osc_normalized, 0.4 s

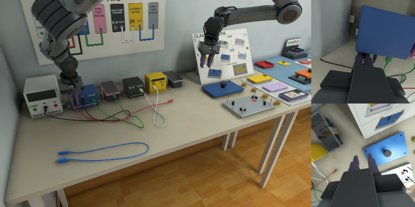R 172 -256 148, 13 -11 -99, -65 -76 -1, 29. L 499 337 54, 19 -9 -98, -43 -90 0, 10. Base. Camera -298 722 543, 55 -66 -52, -77 -64 1

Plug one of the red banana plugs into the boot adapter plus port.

[0.000, 0.000, 0.000, 0.000, 0.000, 0.000, 0.39, 0.000, 0.000, 0.000, 0.000, 0.000, 0.000, 0.39, 0.000, 0.000, 0.000]
